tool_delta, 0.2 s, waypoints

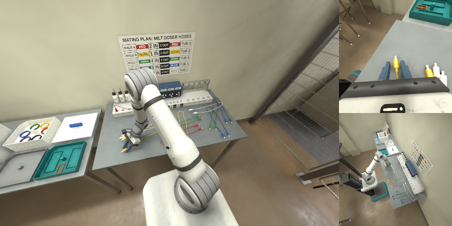R -299 732 346, -54 70 -46, -65 -1 76, 28. Base. Head -17 47. Camera 747, 0 73 68, 100 0 0

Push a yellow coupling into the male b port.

R498500502500500500500 B500500500 E500499
